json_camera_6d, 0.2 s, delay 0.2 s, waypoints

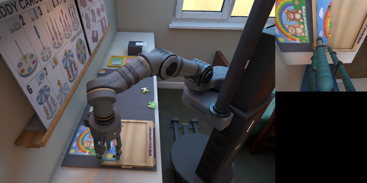R -107 238 663, -2 79 61, 75 -39 53, 55. Base. Camera 633, 1 -79 -61
{"arm": {"position": [-0.107, 0.238, 0.663], "rotation": [-0.662, -0.472, 0.583, 0.749, -0.391, 0.534], "gripper": 0.055}, "base": [0.000, 0.000, 0.000]}

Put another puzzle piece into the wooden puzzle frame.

{"arm": {"position": [-0.107, 0.229, 0.664], "rotation": [-0.668, -0.463, 0.582, 0.744, -0.399, 0.536], "gripper": 0.059}, "base": [0.000, 0.000, 0.000]}
